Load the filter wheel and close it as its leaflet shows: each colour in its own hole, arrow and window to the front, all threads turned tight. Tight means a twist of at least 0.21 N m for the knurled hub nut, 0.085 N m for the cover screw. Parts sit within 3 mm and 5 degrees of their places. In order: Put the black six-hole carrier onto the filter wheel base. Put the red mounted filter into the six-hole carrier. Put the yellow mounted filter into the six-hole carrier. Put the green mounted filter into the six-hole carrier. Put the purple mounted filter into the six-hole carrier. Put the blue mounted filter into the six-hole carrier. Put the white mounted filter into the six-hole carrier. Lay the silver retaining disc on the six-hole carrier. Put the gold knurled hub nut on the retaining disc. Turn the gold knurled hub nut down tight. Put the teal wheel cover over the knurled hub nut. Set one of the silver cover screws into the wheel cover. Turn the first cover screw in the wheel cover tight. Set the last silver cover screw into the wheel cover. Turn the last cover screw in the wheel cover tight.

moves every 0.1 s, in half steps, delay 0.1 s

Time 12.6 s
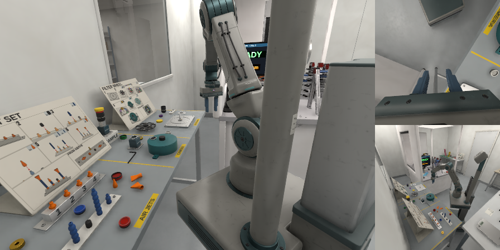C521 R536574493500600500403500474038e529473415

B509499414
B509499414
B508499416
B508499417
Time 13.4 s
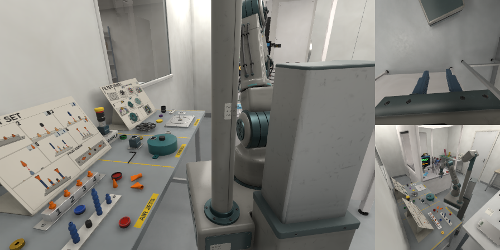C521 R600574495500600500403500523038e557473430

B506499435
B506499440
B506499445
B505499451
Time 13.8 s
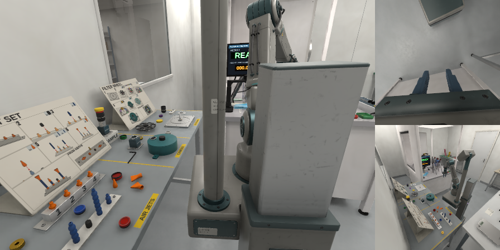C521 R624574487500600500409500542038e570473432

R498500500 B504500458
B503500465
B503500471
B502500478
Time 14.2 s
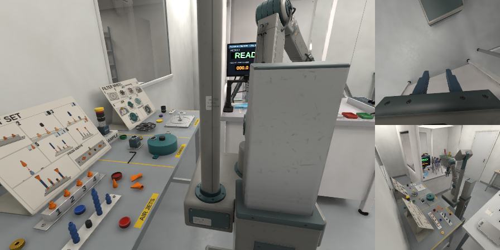C521 R638574480500600500415500552038e578473431

R500500502 B501500486
R498500502 B500500493
B505500498
B516500500
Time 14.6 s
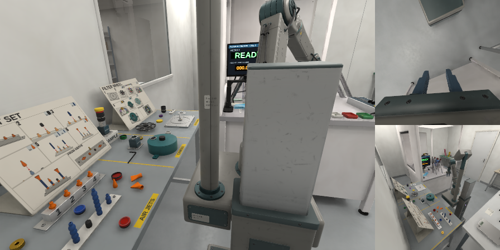C521 R642574478500600500417500555038e581473431

B530500502
R501502504 B543500504
B552500505
B559500505
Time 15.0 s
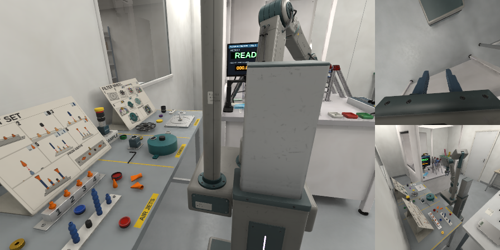C521 R646574491500600500417500555038e584473442

B561500504
B560500504
B555500503
B547500503
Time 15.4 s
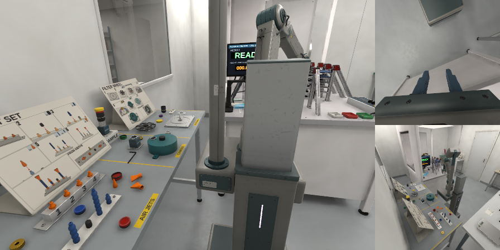C521 R652574520500600500416500555038e592473472

B536500502
B523500501
hold
hold
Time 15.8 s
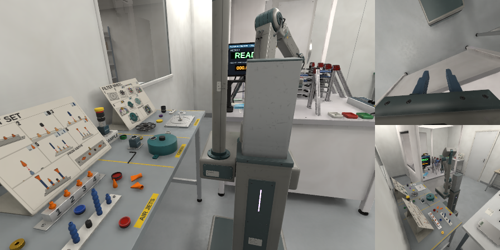C521 R654574531500600500416500554038e594473483

hold
hold
hold
hold
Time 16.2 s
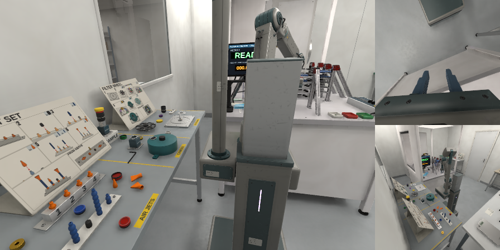C521 R654574530500600500416500554038e594473483

hold
hold
hold
hold
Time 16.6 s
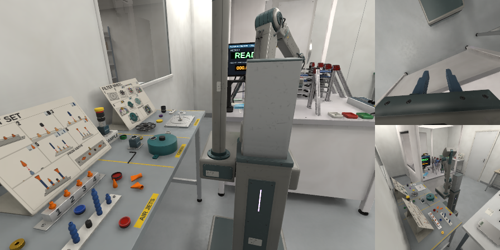C521 R655574530500600500416500554038e594473483

B500500502
B500500509
B500500518
B500500528
R498500502 B500500536
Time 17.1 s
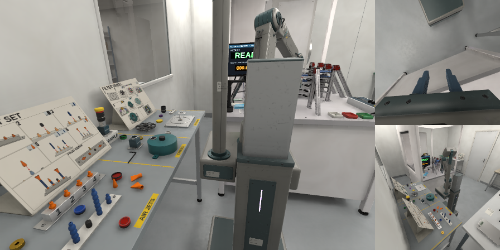C521 R651574533500600500414500552038e592473484

B500500543
B500500550
B500500556
B500500562
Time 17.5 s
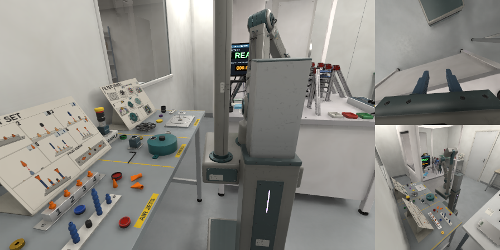C521 R638574541500600500409500542038e585473485

R498500500 B500500568
B501500573
B501500577
B500500580
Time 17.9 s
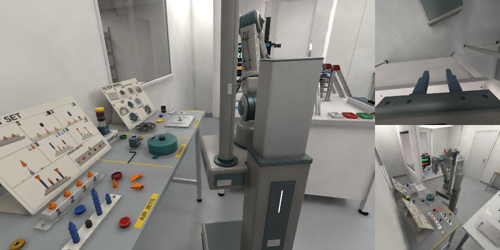C521 R613574552500600500403500523038e573473487

B500500583
B500500585
B500500585
B500500584
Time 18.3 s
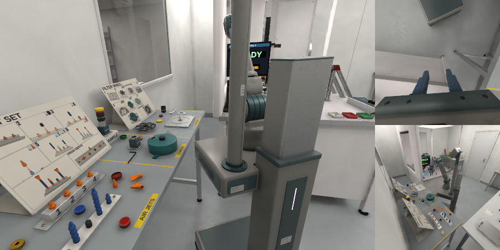C521 R581574558500600500400500499038e557473485

B501500583
B501500581
B500500578
B500500573
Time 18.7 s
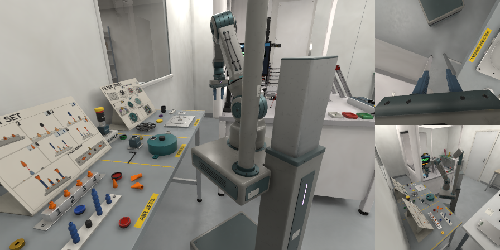C521 R543574555500600500404500472038e539473478

B500500568
B501500562
B500500556
B500500549
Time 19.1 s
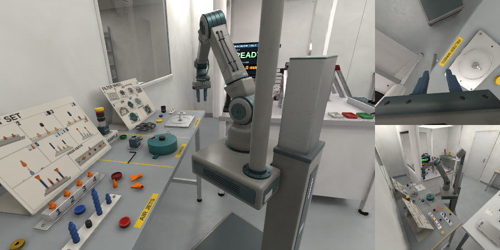C521 R520574548500600500411500455038e531473472

B500500542
B501500534
R502500502 B500500526
B500500517
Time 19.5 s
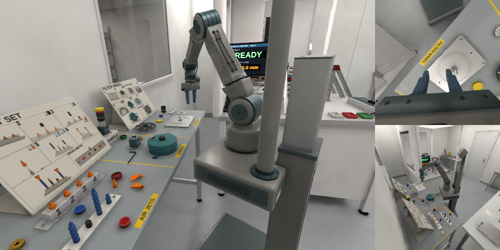C521 R504574540500600500417500444038e525473467

B500500509
R502500500 B503500507
B510500517
R498500500 B519500535
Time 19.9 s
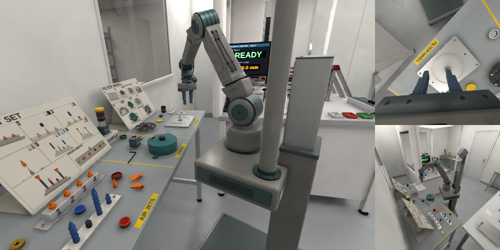C521 R500574538500600500420500440038e522473465

B528501552
B534502564
R496500499 B537502569
B538502569
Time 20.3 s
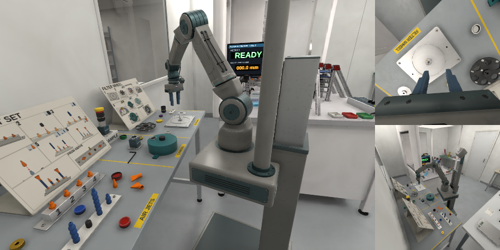C521 R476574534500600500428500431038e509473464

B535502564
B530502555
B522501541
R504498501 B512501522
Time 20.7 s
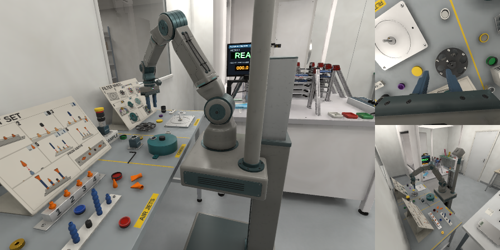C521 R444574521500600500442500418038e489473459

hold
R506498503
hold
hold
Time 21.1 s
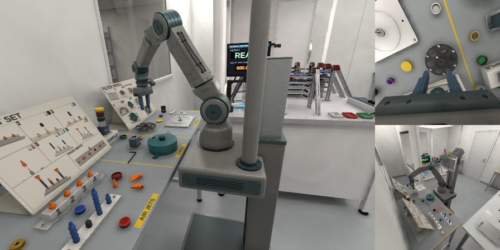C521 R438573518500600500446500416038e486473458

hold
hold
R498520498 B500500500
R495542495500502500500
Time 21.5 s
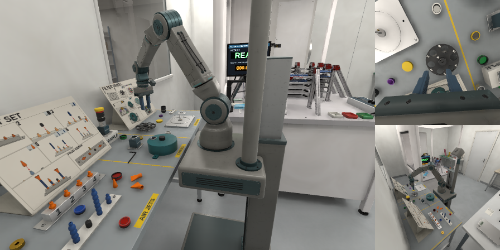C521 R438574518500600500445500416038e486473458

R491566493500504500500
R489576490
R489566488500502500500
R491544491
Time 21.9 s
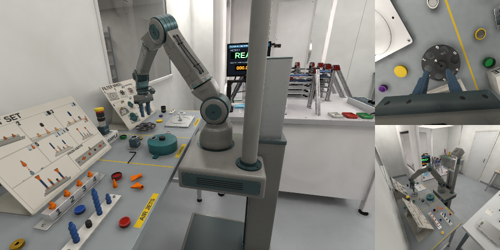C521 R437586517500600500444500417038e480477460

R495522493
hold
hold
hold
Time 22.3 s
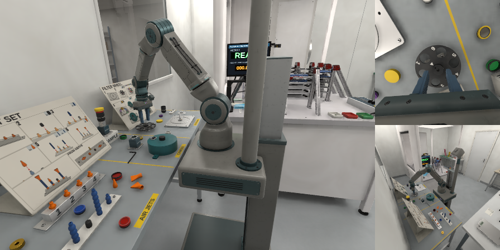C521 R436592516500600500443500418038e477479461

R498514500500502500500
R498530498
R498532498
R500524500
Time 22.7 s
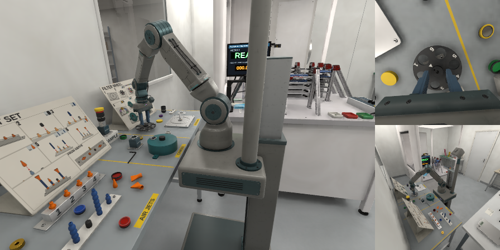C521 R435596515500600500443500418038e475480462

R500512500
hold
R500500500
R500500500500500500462
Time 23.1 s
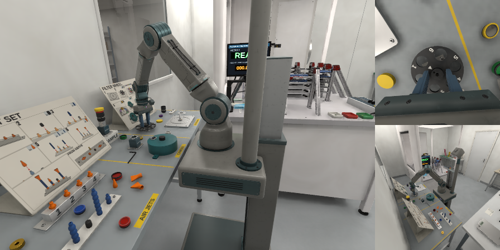C521 R435599515500600500443500418038e474482463

hold
R500500500
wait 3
R502482500
R506466503
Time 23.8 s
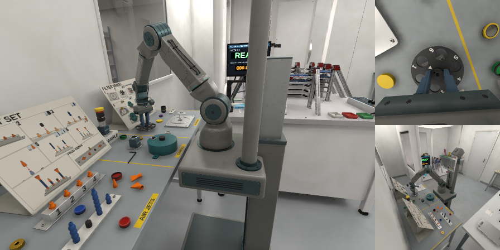C521 R435599515500600500443500418028e474482463

R526464514502506500500
R551470525500512500500
R575474539500518500500
R591476545500520500500
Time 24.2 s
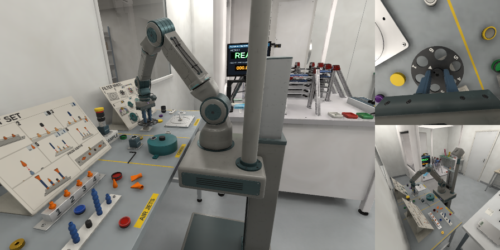C521 R443591519500600500438500422028e481477463

R596478548500522500500
R597482546498524500500
R598484548500524500500
R596488548500524498500e524494519
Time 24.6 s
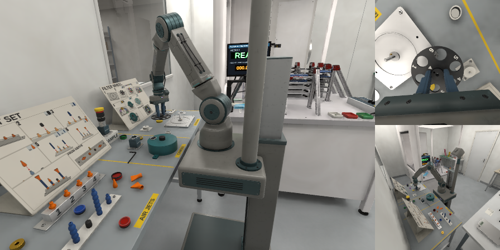C521 R463587529500600499425499433028e490473467

R596492548500524498500e519498523
R589498545500522500500e517502527
R570506534500516500500e513506526
R546512520500512500500
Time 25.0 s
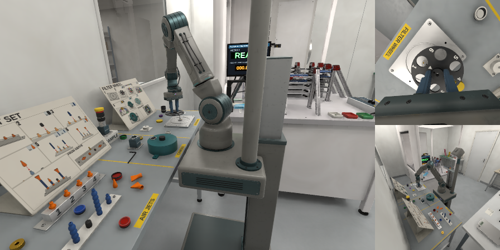C521 R481586539500600500416500445028e493473471

R521508509
R506502503
hold
hold
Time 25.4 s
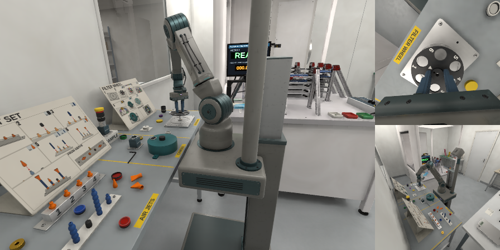C521 R487588541500600500413499450028e494474474

hold
R498510502
R495520503
R498526502
R498526500
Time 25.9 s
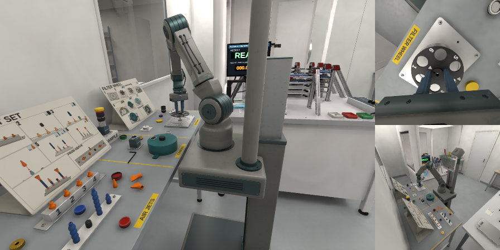C521 R486591542500600499413500450028e492475476

R500530500
R500532500
R500526500
R500520500
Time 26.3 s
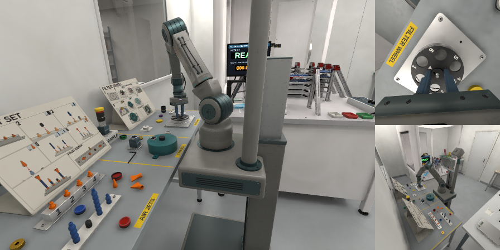C521 R486597542500600500413500450028e490478479

R500510500
hold
hold
R500500500500500500510
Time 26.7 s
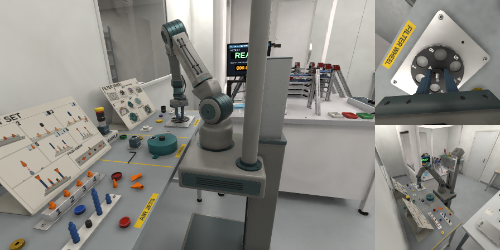C521 R486599542500600500413500450028e490479480

hold
hold
hold
R500488500
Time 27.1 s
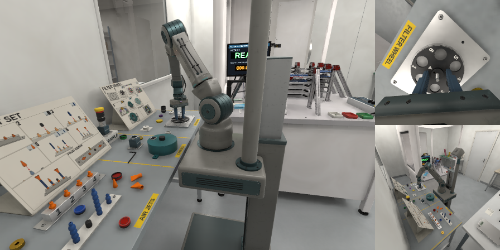C521 R486599542500600500413500450038e490479480

R500464500
R500442498
R499428494
R489430474
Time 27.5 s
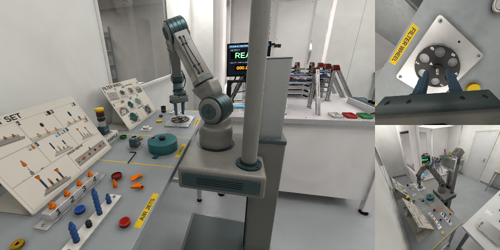C521 R486588541500600500413500450038e494474474

R478444442
R470462413500498498500
R467476401
R468486397
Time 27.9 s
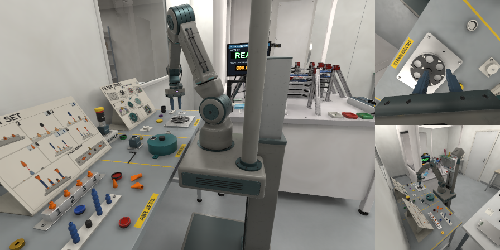C521 R481579528500600500414500449038e499468463

R468492395
R468494393
R471496391500498500500
R470498393
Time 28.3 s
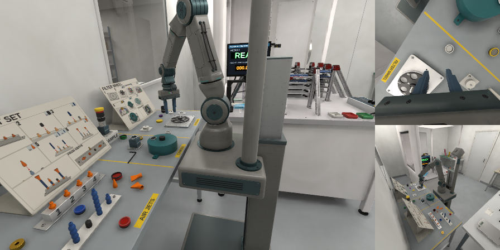C521 R475578505500600500414500449038e510462451

R472500393
R473502391
R475504390498498500500
R477504390
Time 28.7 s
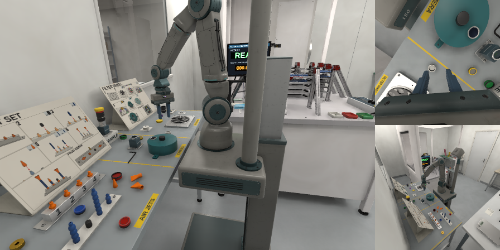C521 R469578481500600501415501448038e521460445

R477504392
R479506392
R479506390
R479506390500498502500
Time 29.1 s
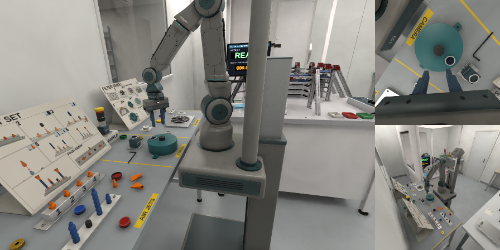C521 R465579458501600501415501448038e526459443

R479508388
R481510388
R481510388
R483510389
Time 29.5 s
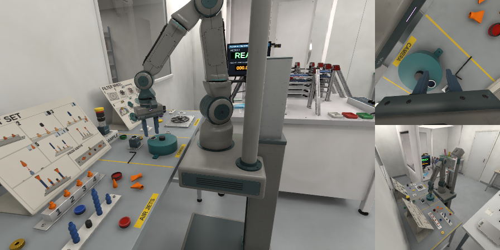C521 R461581434500600501415501447038e523459439

R483510389498498500500
R485512389
R485512389
R487512387
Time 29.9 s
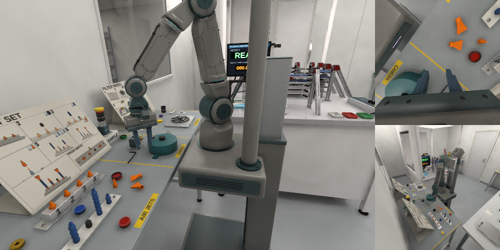C521 R459583410500600501416501446038e516460433

R489512387498498500500e463514448
R491514390
R491514390
R491514390
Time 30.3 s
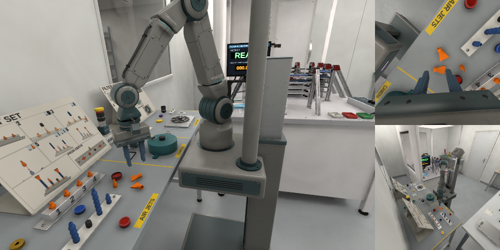C521 R457586386501600501416501445038e507464422

R493516390
R497518389500498502500
R497518391
R498520397
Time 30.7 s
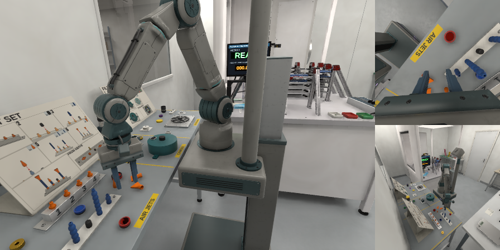C521 R456590359500600501417501445038e499471406

R501522405498498500500
R502524430
R501526464
R502522488
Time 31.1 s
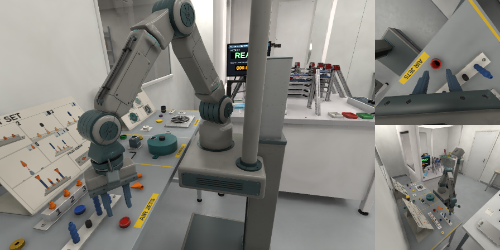C521 R456594344500600501417501444038e496477397

R500510498
R500502500
hold
hold
R508516501
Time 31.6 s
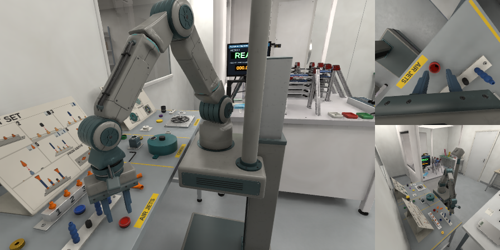C521 R456597344500600500417500444038e495478395

R514530500
R512534500
R506526501
R502514500
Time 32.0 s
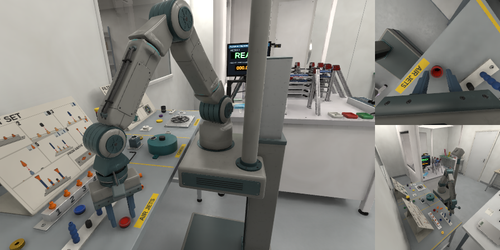C521 R458602344500600500417500444038e494480392

hold
R500500500
R500500502500500500487
hold
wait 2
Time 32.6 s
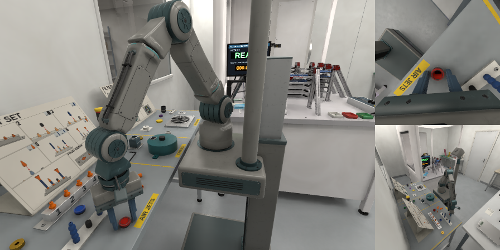C521 R459604344500600500417500444038e494481392

hold
hold
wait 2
R500476502
R497452510
